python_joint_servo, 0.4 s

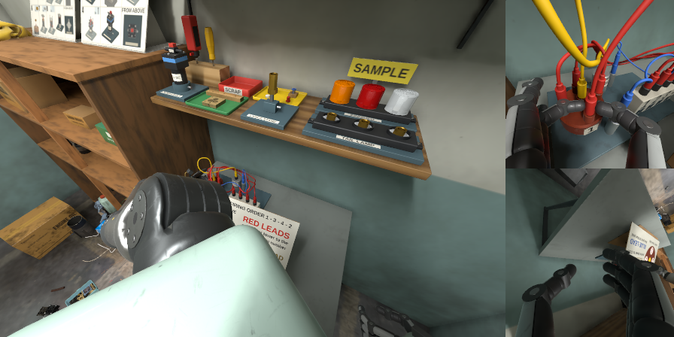R joints 19 36 -34 116 -68 -17 -40, 415 -7 193, 9 74 -67, -98 20 8, 40, tips 0 -30 145, 23 28 147, 0 28 147, -23 28 147. L joints -38 33 60 52 -57 37 97, 210 744 113, 94 12 -32, 13 -99 0, 12, tips 0 16 128, 23 -76 146, 0 -14 131, -23 -75 146. Torso joints 939. Base. Head 61 43. Camera 91 75 811, 35 64 -68, 88 -48 0
right.servo_j([0.326, 0.627, -0.595, 2.024, -1.190, -0.295, -0.699])
right.gripper.move(0.040)
right.move_thumb(0.000, -0.030, 0.145)
right.move_index(0.023, 0.028, 0.147)
right.move_middle(0.000, 0.028, 0.147)
right.move_ring(-0.023, 0.028, 0.147)
left.servo_j([-0.669, 0.577, 1.054, 0.914, -0.998, 0.643, 1.691])
left.gripper.move(0.012)
left.move_thumb(0.000, 0.016, 0.128)
left.move_index(0.023, -0.076, 0.146)
left.move_middle(0.000, -0.014, 0.131)
left.move_ring(-0.023, -0.075, 0.146)
torso.move(0.939)
base.move(0.000, 0.000, 0.000)
head.move(1.067, 0.752)

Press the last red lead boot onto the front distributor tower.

right.move_middle(0.000, 0.029, 0.147)
left.servo_j([-0.694, 0.538, 1.090, 0.944, -1.004, 0.657, 1.688])
left.gripper.move(0.020)
left.move_thumb(0.000, 0.019, 0.128)
left.move_index(0.023, -0.089, 0.139)
left.move_middle(0.000, -0.018, 0.131)
left.move_ring(-0.023, -0.089, 0.139)
head.move(1.065, 0.751)
